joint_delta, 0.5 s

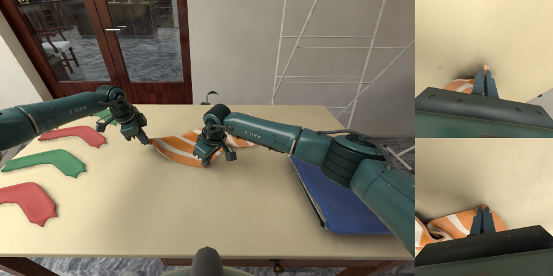R joints 73 11 -84 67 -107 75 5, 551 5 169, 12 16 -98, -78 63 1, 3. L joints 84 34 -96 60 -84 64 -53, 631 231 203, 20 -20 -96, 96 23 15, 4. Torso joints 381. Base. Head 0 40. Camera 114 0 649, 76 0 -64, 0 -100 0

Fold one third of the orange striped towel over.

R536512509517524518382498 L524519507533507537446497 E500500
